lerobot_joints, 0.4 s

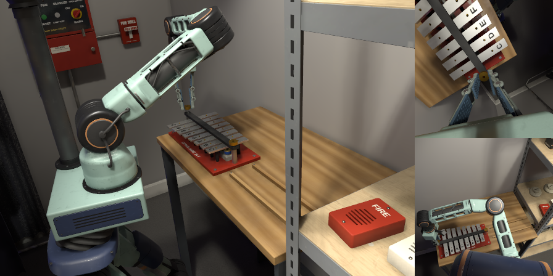R joints -6 62 85 96 -63 83 -164, 314 420 111, 0 0 -100, -99 10 0, 24. Torso joints 337. Base. Camera 109 -840 577, 19 88 -44, 96 -25 -10
{"j1.pos": -6.5, "j2.pos": 61.7, "j3.pos": 85.2, "j4.pos": 96.4, "j5.pos": -62.5, "j6.pos": 82.6, "j7.pos": -164.4, "grip.pos": 17, "t1.pos": 336.7, "forward.pos": 0.0, "left.pos": 0.0, "turn_left.pos": 0.0}

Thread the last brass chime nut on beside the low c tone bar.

{"j1.pos": -6.3, "j2.pos": 61.9, "j3.pos": 85.1, "j4.pos": 96.8, "j5.pos": -62.8, "j6.pos": 82.2, "j7.pos": -164.7, "grip.pos": 10, "t1.pos": 336.7, "forward.pos": 0.0, "left.pos": 0.0, "turn_left.pos": 0.0}
